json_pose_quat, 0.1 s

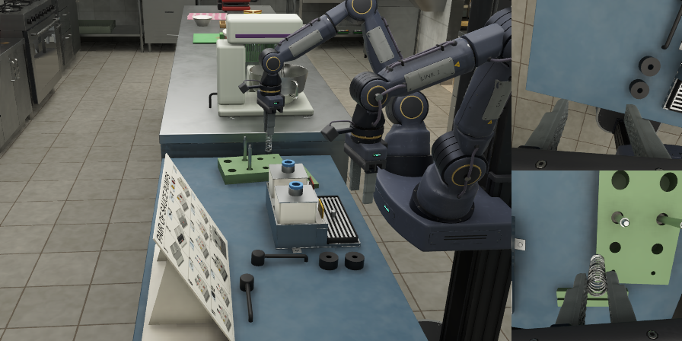R 473 -293 182, 1 0 -100, 26 -96 0, 19. L 341 352 271, 0 0 -100, 17 -98 0, 58. Base. Camera 668 1473 820, -8 -91 -40, -100 8 1
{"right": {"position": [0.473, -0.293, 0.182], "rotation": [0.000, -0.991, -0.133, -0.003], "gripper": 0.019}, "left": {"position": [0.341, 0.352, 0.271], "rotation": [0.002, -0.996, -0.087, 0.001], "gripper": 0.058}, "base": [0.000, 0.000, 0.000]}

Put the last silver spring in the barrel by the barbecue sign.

{"right": {"position": [0.465, -0.242, 0.202], "rotation": [0.001, -0.991, -0.133, -0.003], "gripper": 0.008}}
